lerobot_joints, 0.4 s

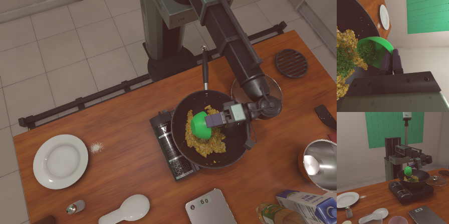R joints 4 131 121 -75 -98 2, 662 -219 270, -21 -94 -26, -6 -25 97, 6. Torso joints 596. Camera 728 -420 840, -25 15 -96, 41 91 4
{"j1.pos": 4.1, "j2.pos": 131.3, "j3.pos": 121.4, "j4.pos": -75.1, "j5.pos": -98.4, "j6.pos": 2.4, "grip.pos": 6, "t1.pos": 596.3}

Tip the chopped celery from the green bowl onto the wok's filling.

{"j1.pos": 4.0, "j2.pos": 131.3, "j3.pos": 121.5, "j4.pos": -75.8, "j5.pos": -98.5, "j6.pos": 2.3, "grip.pos": 0, "t1.pos": 583.4}
